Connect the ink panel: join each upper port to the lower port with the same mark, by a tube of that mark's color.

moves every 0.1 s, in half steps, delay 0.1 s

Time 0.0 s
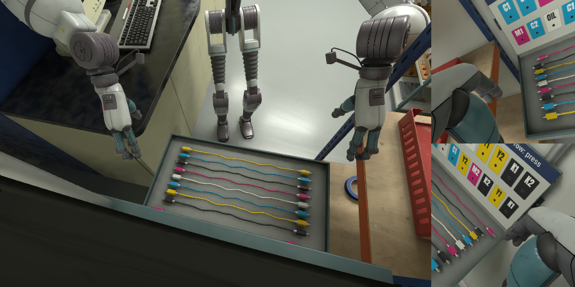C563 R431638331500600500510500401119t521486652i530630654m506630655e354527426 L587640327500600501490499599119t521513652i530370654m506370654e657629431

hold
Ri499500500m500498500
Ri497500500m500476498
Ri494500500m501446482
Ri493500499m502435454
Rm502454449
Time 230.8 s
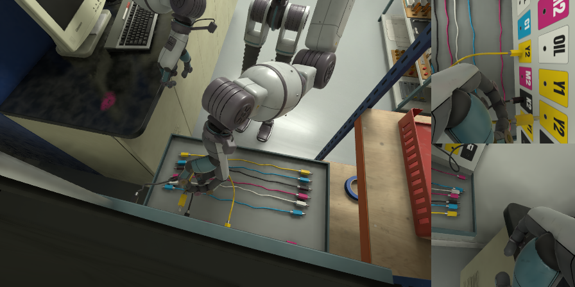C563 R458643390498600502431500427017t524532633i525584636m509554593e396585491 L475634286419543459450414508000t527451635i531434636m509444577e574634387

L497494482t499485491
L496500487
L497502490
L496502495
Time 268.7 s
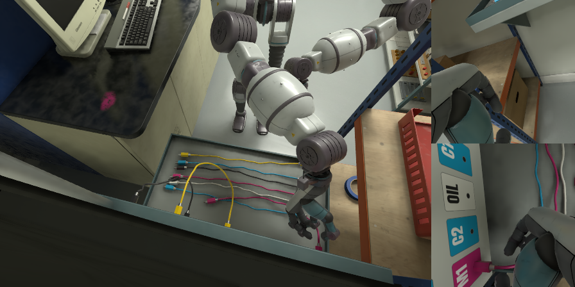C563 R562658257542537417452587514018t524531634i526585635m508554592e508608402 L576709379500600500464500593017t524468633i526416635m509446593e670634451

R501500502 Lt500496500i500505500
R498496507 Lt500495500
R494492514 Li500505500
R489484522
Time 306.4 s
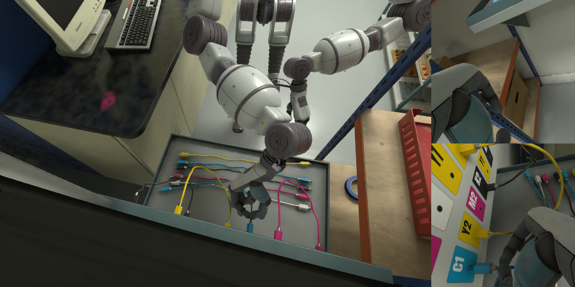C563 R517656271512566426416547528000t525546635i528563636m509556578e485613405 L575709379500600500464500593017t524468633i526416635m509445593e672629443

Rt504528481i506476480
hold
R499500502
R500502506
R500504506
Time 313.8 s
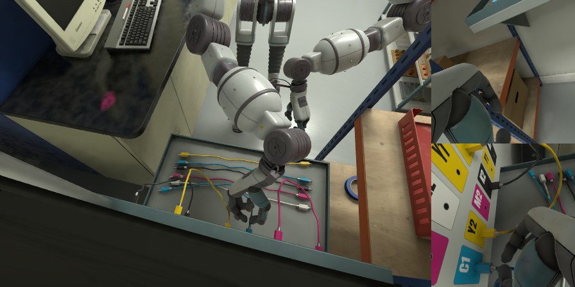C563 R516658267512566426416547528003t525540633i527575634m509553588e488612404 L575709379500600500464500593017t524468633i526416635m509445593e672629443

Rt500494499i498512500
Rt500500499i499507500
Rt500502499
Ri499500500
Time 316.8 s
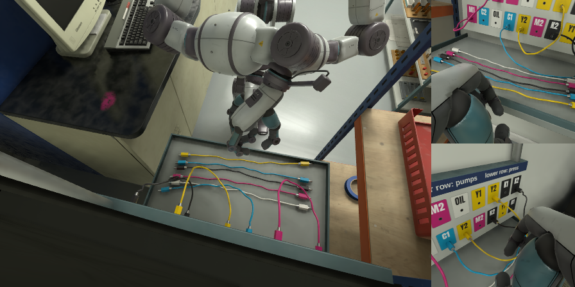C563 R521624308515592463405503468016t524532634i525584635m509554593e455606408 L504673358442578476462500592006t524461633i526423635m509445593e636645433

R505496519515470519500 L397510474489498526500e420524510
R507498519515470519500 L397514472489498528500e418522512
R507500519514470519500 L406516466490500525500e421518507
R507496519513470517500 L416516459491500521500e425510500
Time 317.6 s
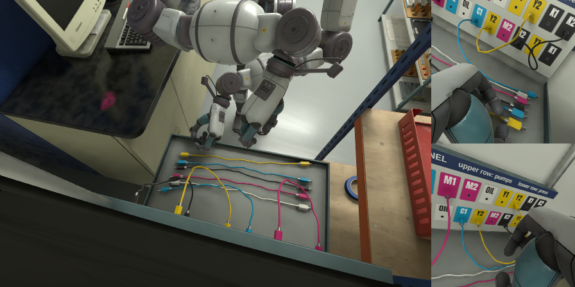C563 R523624318498599486429489430016t524532634i525584635m509554593e448596405 L469676339424556468461500592006t524461633i526423635m509445593e605649431

R503496524513474517500 L474508414e452474455
R496494532513474515500 L476508413e450472454
R481484545510478514500 L474508414e448468454
R467476561509482510500 L472506414e444466455
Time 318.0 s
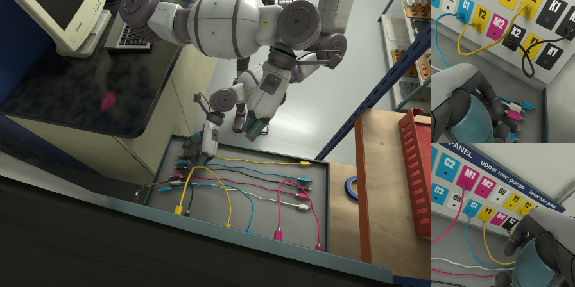C563 R523623324488599493446487417016t524532634i525584635m509554593e444591404 L463678322423556468461499592006t524461633i526423635m509445593e595644422

R454468573508484508500 L473506418e443464458
R447466579508486508500 L477506423e444464462
R444462582508488508500 L483504440e455468471
R444462582508488508500e429460536 L491504459e468478482
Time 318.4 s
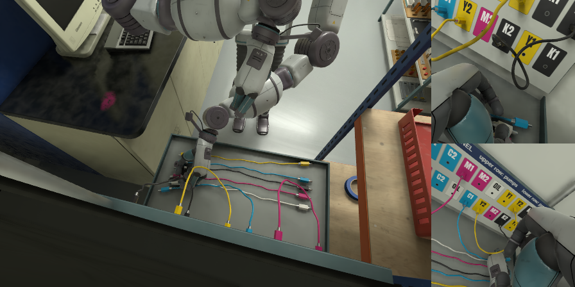C563 R513616340481598496456488411016t524532634i525584635m509554593e432587410 L457679305423556468461499592006t524461633i526423635m509445593e583637413

R446462581508486508500e422426532 L497504480e483490490
R444462584509486510500e419394529
R444460582509488510500e422378532
R444462582508488508500e428374541 L502500499
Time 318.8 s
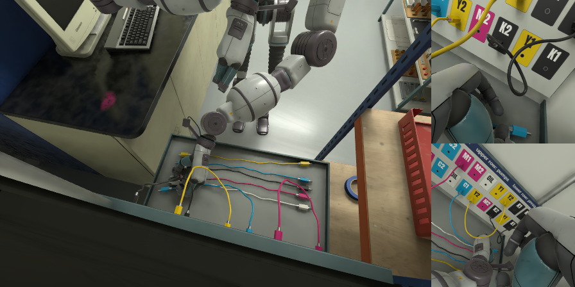C563 R501609357475597498467489406016t524532634i525584635m509554593e416574417 L456679302424556468461499592006t524461633i526423635m509445593e579633410

R447464579508488506500e434390547
R450468574508490506500e444428553
R462476556508492506500e460466544
R473482537e476482532
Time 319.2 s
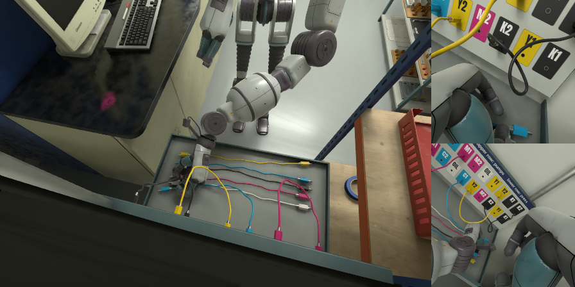C563 R490602373469595499476491403016t524532634i525584635m509554593e402553426 L456679302424556468461500592006t524461633i526423635m509445593e579633410

R486492518502498501500
hold
hold
hold
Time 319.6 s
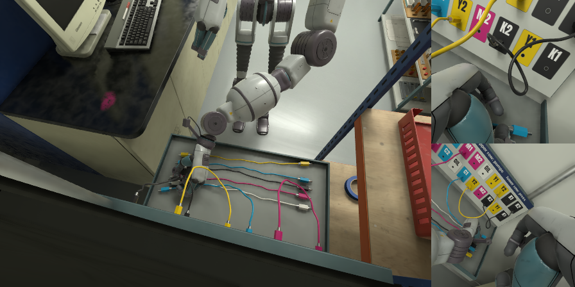C563 R487600376468595500478492403016t524532634i525584635m509554593e399550431 L456679302424556468461500592006t524461633i526423635m509445593e579633410

L491500496505500495500t500502500i500499500
L479502491511500487500t500505500i499495500e478464465
L463500485519502478500e460430436
L456504483524502473500e440408427
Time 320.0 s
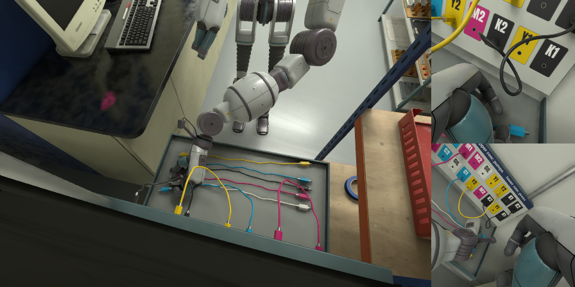C563 R488600377468595500477492403016t524532634i525584635m509554593e399550431 L454680301427562471461497592011t524464633i526420635m509445593e577630407

L455504481523504471500e425404440
L464510483522504473500e420414460
L480518487514502484500e438438478
L494520487506500492500e459458488
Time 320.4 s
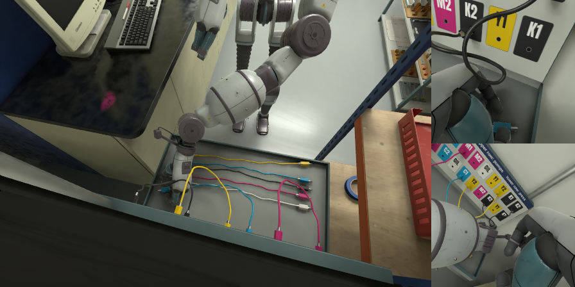C563 R487601376468595500477493403016t524532634i525584635m509554593e399550430 L446682297439577483462490592014t524465633i526418635m509445593e563612396

L507516479e474468489
L508504469e476468488
L512502461e473472493
L508500462
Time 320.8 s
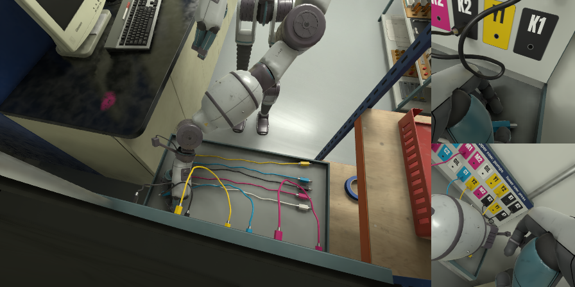C563 R488600376468595500477492403016t524532634i525584635m509554593e399550431 L447685292440578484461489592014t524466633i526418635m509445593e556604393

L508500469
L506500478
L503500489
hold
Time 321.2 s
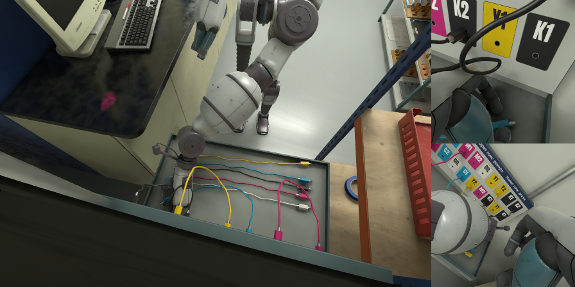C563 R487600376468595500477493403016t524532634i525584635m509554593e399550431 L448685287440578484461489592014t524466633i526418635m509445593e550601394

hold
hold
L500488506502498499500t500497500i500503500
L504474515504496499500t500495500i501505500
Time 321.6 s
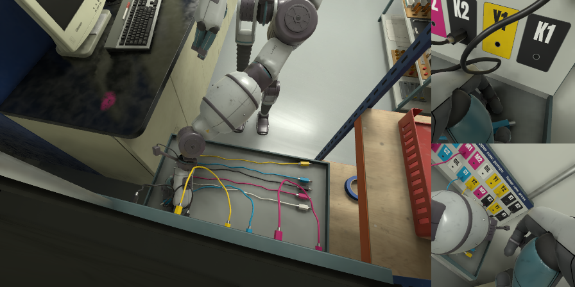C563 R487600376468595500477493403016t524532634i525584635m509554593e399550431 L448685287440579484461489592014t524465633i526418635m509445593e549600394

L521468530511488495500t500499500i500501500e563496466
L539474543519478493500t501494498i501505498m500500498e567490463
L543480544521476492500t500502500i500501500m500501500e555492472
L537486537519480493500t500499501i500501501e535496484
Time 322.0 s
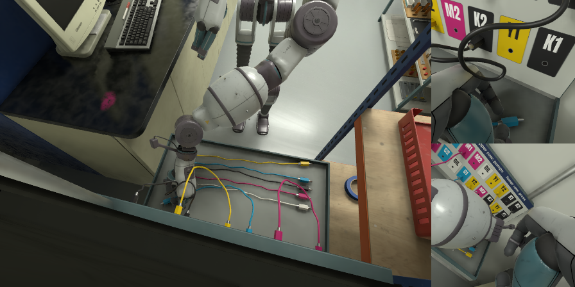C563 R488600376468595500477493403016t524532634i525584635m509554593e399550431 L454679293445582484450483585006t525460632i527423634m509445592e561600388

L518492522513488494500t500495498i501506498m500500499
Lt500500501i500500501m500499500
L499502502t500501501
Li499497501m500500501
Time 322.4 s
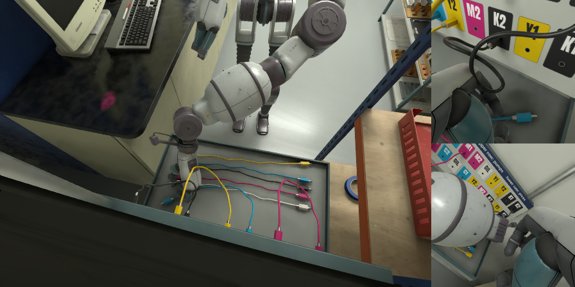C563 R487600376468595500477493403016t524532634i525584635m509554593e399550431 L457678297448584485444479580004t524459633i527425635m509445592e565600386

hold
hold
L499508490
L497520480500498500500
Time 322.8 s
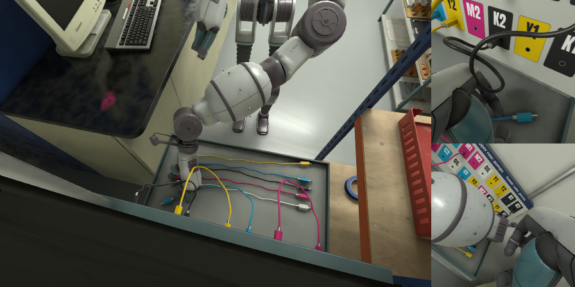C563 R488600376468595500477492403016t524532634i525584635m509554593e399550431 L458678297448584486444479580006t524461634i526423635m509446593e565600386

L497532476
L499536480500498500500
L501530487
L501520496
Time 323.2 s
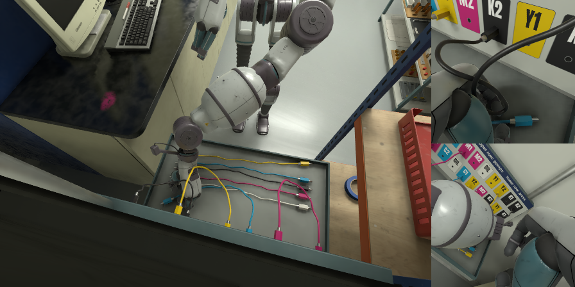C563 R487601376468595500477493403016t524532634i525584635m509554593e399550431 L457684293448584486443479579006t524461634i526423635m509446593e558600389

L502512499i500499501
L500512500
hold
Li499497502
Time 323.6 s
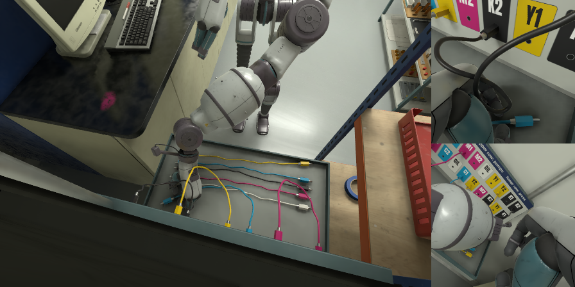C563 R488600377468595500477492403016t524532634i525584635m509554593e399550431 L457685292449584484443480580006t524461634i527425634m509446593e556600390

Lt500497500i499499502
Lt500494499i500503501
hold
Lt500496500i500504501
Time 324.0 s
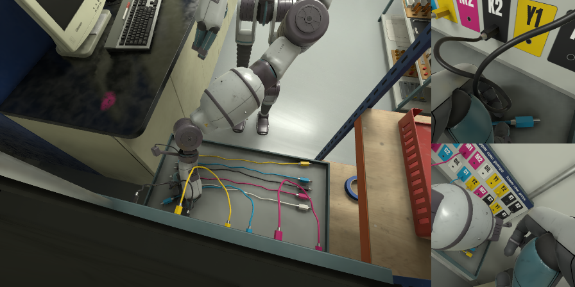C563 R488601377468595500477493403016t524532634i525584635m509554593e399550431 L458685292449585484443480580001t524457633i527426635m509446593e556600390

Lt500497500i500504501
Lt500497500i500504501
Lt500497500i500504501
Lt500496500i500504501
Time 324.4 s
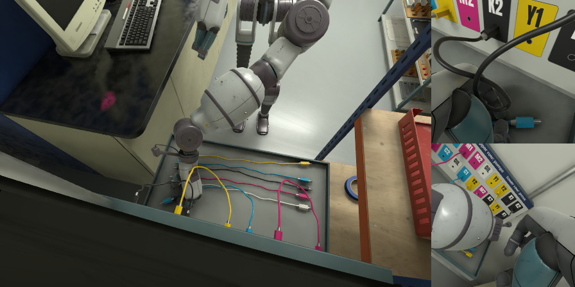C563 R488601377468595500477493403016t524532634i525584635m509554593e399550431 L458685292449585484443480580000t524453633i528431635m509446593e556600390

Lt500496500i500504500
Lt500496500i501505500
Lt500496497i501505497m500500499
Lt502485491i503514491m500500497
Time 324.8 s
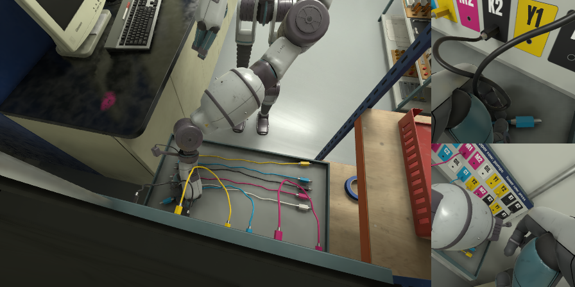C563 R488600377468595500477492403016t524532634i525584635m509554593e399550431 L457685292449584484443480580000t525452634i528433636m509446593e556600390

Lt504476485i505522484m500501496
L499508502t504473483i506525482m500500496
R499500498 L499498502m500500496
L499486502m500500496
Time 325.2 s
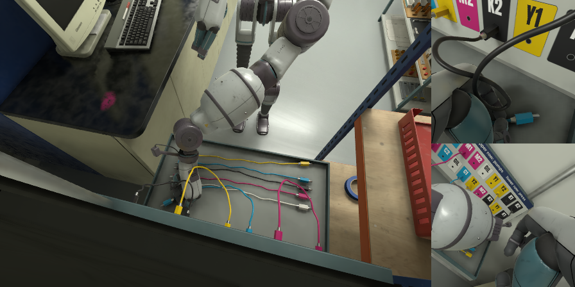C563 R488600377468595500477492403016t524532634i525584635m509554593e399550431 L457685292449584485443480580000t525451634i528434636m509446588e556600390

L500474500t504474482m500500496
L501464498t503476484i505523483m500500496
L501476502t502480487i504519487m500500496
L499492502t502483490i504516490m500500496
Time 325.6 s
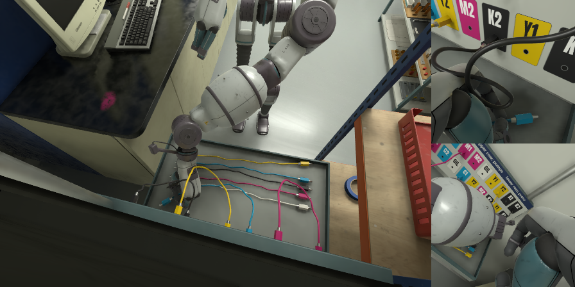C563 R487600376468595500477492403016t524532634i525584635m509554593e399550431 L457679292448584485443479579000t525451634i528434636m509446583e559599388

Lt501487492i502513492m500500496
L500502500i503513492m500499497
hold
Lm500499499
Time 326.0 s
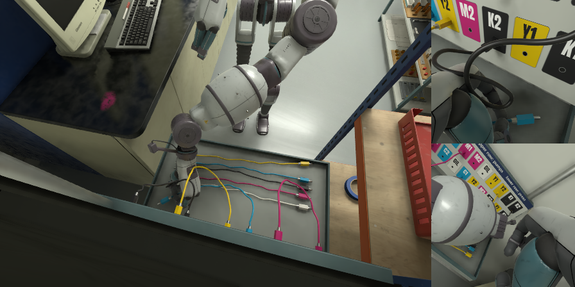C563 R487600376468595500477492403016t524532634i525584635m509554593e399550431 L457679292448584485443479579000t525451634i528434636m509445578e560599388

Lm500499500
hold
hold
hold
hold
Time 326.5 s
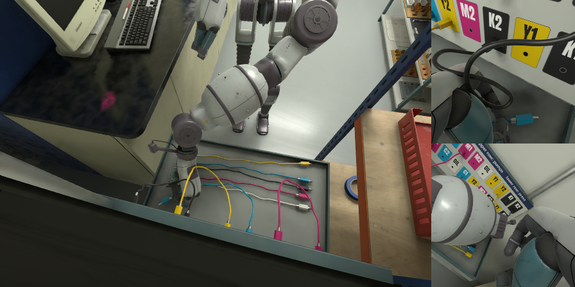C563 R487600376468595500477492403016t524532634i525584635m509554593e399550431 L457679292448584485443479579000t525451634i528434636m509444578e560599388

L508500512498498501500e523504492
L518498528497496503500e551514488
L537498552493494506500e588530488
L549496572489492507500t502484490i504516490e608538493
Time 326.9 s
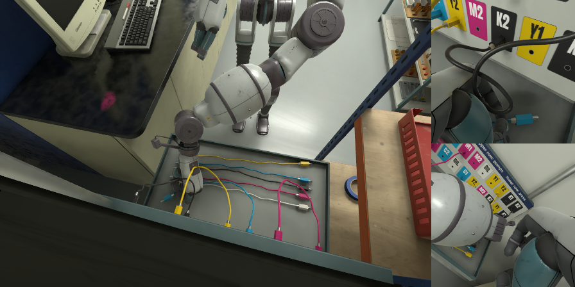C563 R487600376469595500477493403016t524532634i525584635m509554593e399550431 L459679296448583482441480579000t525451634i528434636m509444578e565600387

L559496587488490508500t502481488i504518488e614544500
L560496596488490510500t503479487i505520486e608544508
L559494592488490510500t503477485i505522484e595540515
L552494583490490509500t504474483i506524482e580534517
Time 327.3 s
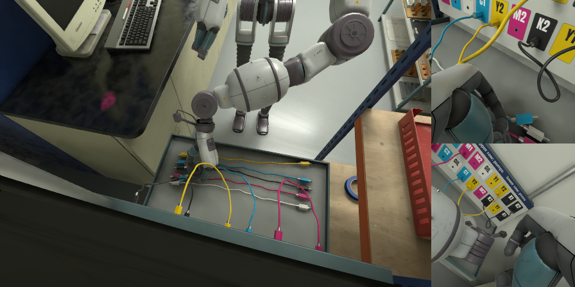C563 R488600376469595500477492403016t524532634i525584635m509554593e399550431 L471677314445578470437484576000t525451634i528434636m509444578e587609386

L540498562491492507500t504473482i506525481e556526516
L526502541495496504500e534518511
L511500518e516508506
Le505502503
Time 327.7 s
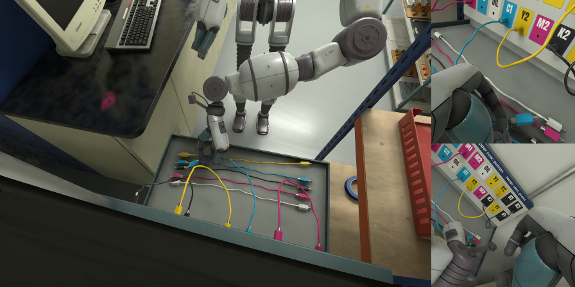C563 R488600376468595500477492403016t524532634i525584635m509554593e399550431 L479676325443574463434486574000t525450634i528434636m509444578e600614390

Lt504475483i506524482
Lt503478486i505521485m500500499
Lt502482489i504518488m500499497
L501500502t501486491i503514491m500499498e501514510
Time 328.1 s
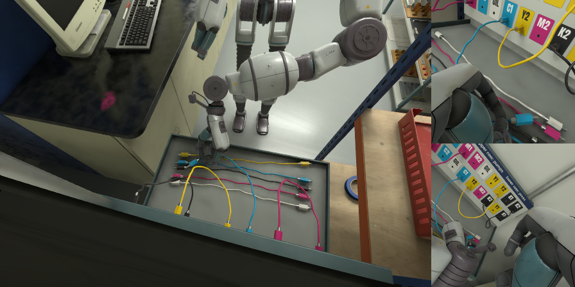C563 R487600376468595500477493403016t524532634i525584635m509554593e399550431 L479676325443574464434486574000t525450634i527434636m509444578e601615390

Lt501487492i503513492e500536529
Lm500501501e498554544
Lt502485491i503515491m500501502e494560552
Lt502482489i504517489e490560555
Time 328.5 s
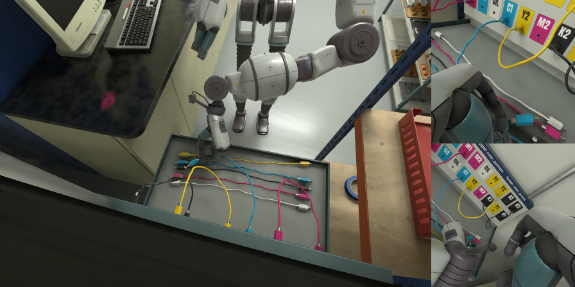C563 R488600376468595500477493403016t524532634i525584635m509554593e399550431 L479676325443574464434485574000t525451634i527434636m509444577e600621395

Lt502480488i504519487e486558556
L499500498t503478486i505521485e483554559
Lt504475484i506524483e479552560
Lt504473481i506526480e475548561
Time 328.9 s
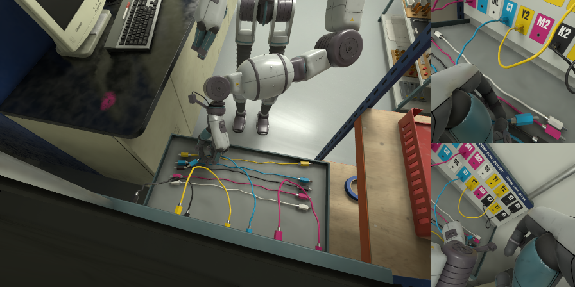C563 R488600376468595500477493403016t524532634i525584635m509554593e399550431 L479676325443574465434485574000t525450634i527434636m509444578e598632406

L501502502e474548563
Le468544565
Le466540565
Le471530552
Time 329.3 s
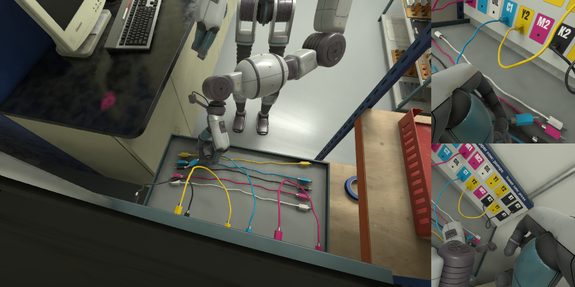C563 R488600376468595500477493403016t524532634i525584635m509554593e399550430 L479676325443574465434485574000t525450634i528434636m509444578e592642419

L500500500498498501500
Lt504474482i506525481
Lt503478485i505522484m500500499
Lt502481488i504518487m500499498
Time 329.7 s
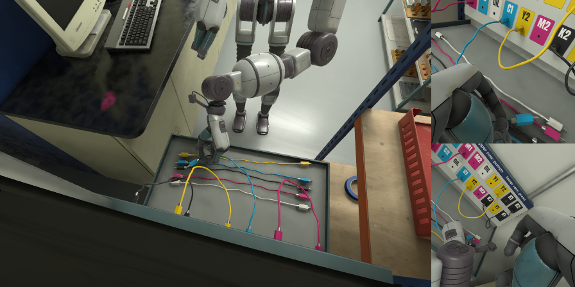C563 R487600376468595500477492403016t524532634i525584635m509554593e399550430 L479676325443574464434486574000t525450634i528434636m509444578e588646425

L499502502498500501500t501485491i503515491
L501498504t501486492i503513492
L510492508500496500500m500501501
L524480512500494500500m500501502
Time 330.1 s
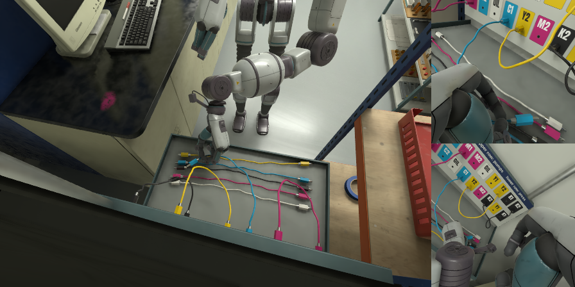C563 R487600376468595500477493403016t524532634i525584635m509554593e399550430 L479675326443574463434486574000t525451634i527434637m509443576e589646425

L545466512501490498500
L564452507501486498500
L579442493501484498500t502484490i504516489e540500495
L589440484501484498500t502481488i504518487e546494487
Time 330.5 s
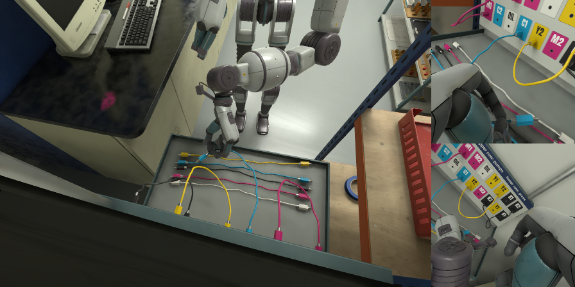C563 R487600376469595500477493403016t524532634i525584635m509554593e399550430 L490667327447574459428486568000t525451634i527434637m509444578e593648428

L593438476501484498500t503479486i505521485e546492487
L593436476499484498500t503476484i505523483e540492489
L593436476501484496500t504474482i506525481e540492487
L594438478501484496500t504473481i506526480e539490483
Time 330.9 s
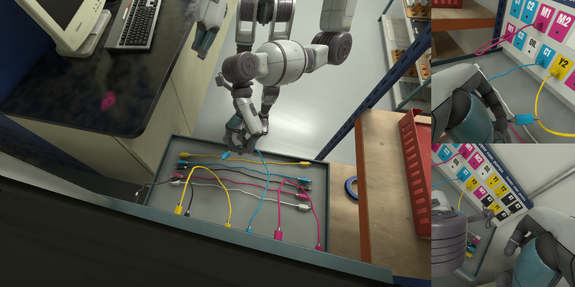C563 R488600376468595500477493403016t524532634i525584635m509554593e399550431 L509655323453575453421487560000t525450634i528434636m509444578e602646426

L591436477501484498500e536488482
L593436476501484498500e536486482
L593434476501484498500e536482480
L593438476501484496500e536482480
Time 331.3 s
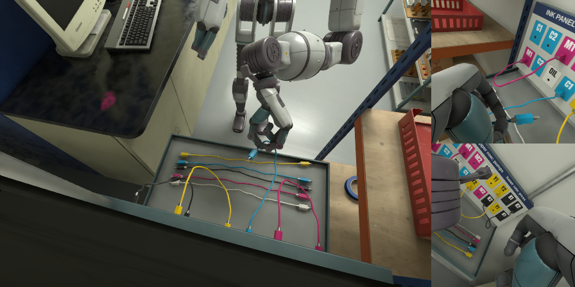C563 R487600376469595500477493403016t524532634i525584635m509554593e399550431 L528641319460576449414488550000t525450634i528434636m509444578e610644422

L591440475501484496500e531480477
L587448468501484496500e527480476
L574460451499482498500e516476469
L562480431501480498500
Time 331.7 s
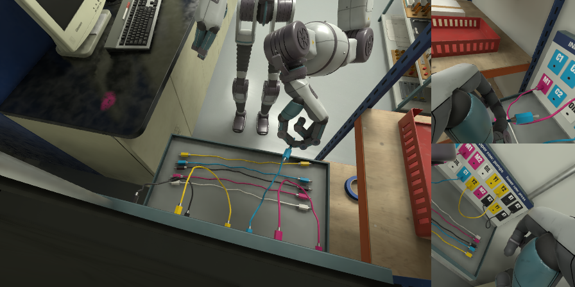C563 R488600376468595500477492403016t524532634i525584635m509554593e399550431 L547630313467577445409490540000t525450634i528434636m509444578e617640418

L550498411501480496500t503477484i505523483
L543508399501480496500t502480487i504519486m500500499
L540514396501480496500e475464453
L536514397499480496500t503478485i505522484m500499500e474458449
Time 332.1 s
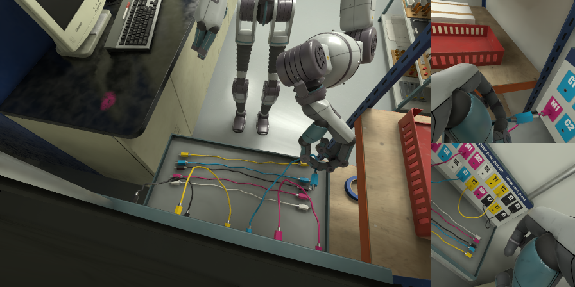C563 R487600376468595500477492403016t524532634i525584635m509554593e399550430 L558630294477578442404491527000t525451634i528434636m509444577e615635410

L529514403499482496500t503475483i505524482m500500501e468458453
L522516413499484498500t504473481i506526480e464462458
L509512427499488498500e465466464
L497510445498492499500e467472470
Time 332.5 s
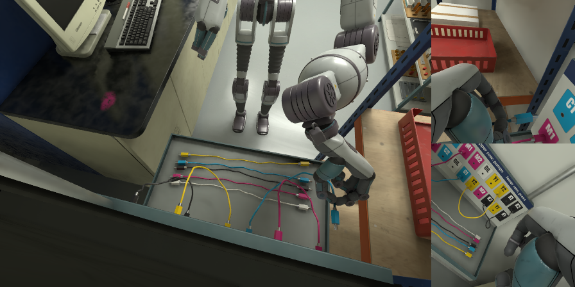C563 R488600376468595500477492403016t524532634i525584635m509554593e399550430 L565633274485579441401493515000t525450634i528434636m509444578e609626400

L492508463498496499500
L492506477
L495502491500498500500
Lt503477484i505523483
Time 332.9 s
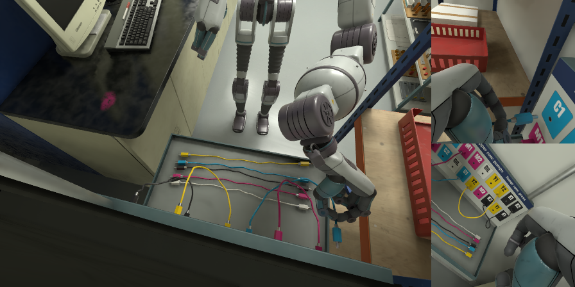C563 R487600376468595500477493403016t524532634i525584635m509554593e399550430 L564634267488579440401494512000t525450634i528434636m509444578e603622395

Lt502480487i504519486m500499498
Lt502484490i504516489m500499497
Lt501486492i502514492m500500499
L499500496500502500500
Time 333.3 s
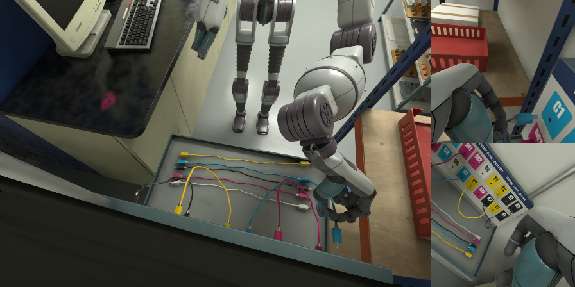C563 R488600376468595500477493403016t524532634i525584635m509554593e399550430 L564634267488579440401494511000t525451634i527434637m509443576e603621395

L497500490502506499500i502514491m500501502
L495498483504510499500
L493496481504510499500
L493498483504508499500
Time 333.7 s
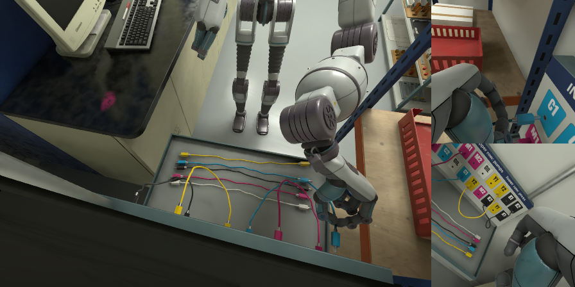C563 R488600376468595500477492403016t524532634i525584635m509554593e399550430 L563634265486580442401494516000t526451635i530434637m509444578e603620394

L496502487
L499502490
L500502494
L501504496m500500501
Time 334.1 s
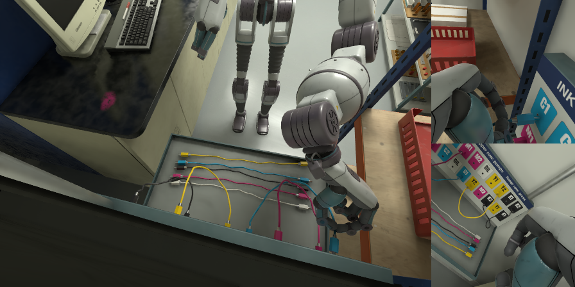C563 R487600376468595500477493403016t524532634i525584635m509554593e399550430 L562634262485581443402494518000t526451635i530434637m509444578e602618393

L500506494
L500506494
L500502492t501483489i502517488
L498500492t501480487i502519486
